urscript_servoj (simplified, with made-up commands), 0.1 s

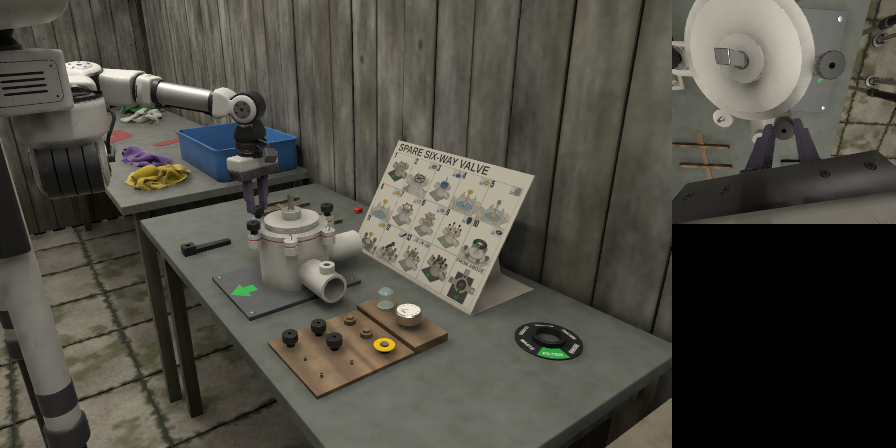R joints -75 104 91 127 79 80 -149, 619 72 928, 0 -1 -100, -99 -15 0, 27. Torso joints 636. Base. Camera 50 -892 1310, 60 72 -37, 76 -65 -3
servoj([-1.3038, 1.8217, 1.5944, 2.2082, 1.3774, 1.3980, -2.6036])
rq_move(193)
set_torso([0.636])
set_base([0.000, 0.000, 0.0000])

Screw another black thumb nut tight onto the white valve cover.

servoj([-1.3022, 1.7876, 1.5778, 2.2057, 1.3933, 1.4340, -2.0944])
rq_move(219)
set_base([0.000, 0.000, -0.0001])
